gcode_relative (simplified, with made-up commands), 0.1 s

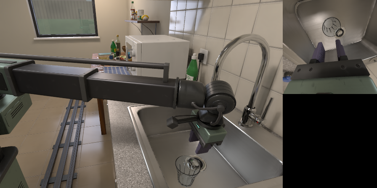R -300 -738 960, 22 0 -98, 98 -1 22, 34. Base. Camera -644 -470 1314, 88 -21 -42, -23 -97 0

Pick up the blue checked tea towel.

G91 G1 X0.1 Y0.0 Z6.4 A0.0 B0.3 C0.0 S33.8
